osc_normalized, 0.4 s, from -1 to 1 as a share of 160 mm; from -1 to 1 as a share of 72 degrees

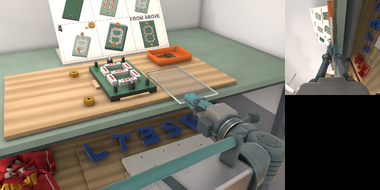R 707 395 14, 0 100 0, 0 0 -100, 3. Base. Camera 359 -74 347, 36 80 -48, 91 -42 -1

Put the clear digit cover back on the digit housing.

[0.000, -0.003, 0.089, 0.000, 0.000, 0.000, 1.00, 0.000, 0.000, 0.000]
